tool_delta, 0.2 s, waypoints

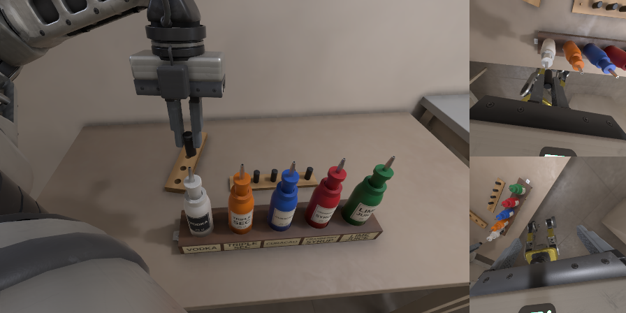R 323 2 93, 0 100 0, 81 0 -59, 110. L -71 228 268, -1 98 -20, 100 0 -6, 15. Base. Head 36 45. Camera 1304, 0 71 71, 100 0 0

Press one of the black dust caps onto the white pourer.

R500500500 L494495520500499504485 B500500500 E499500
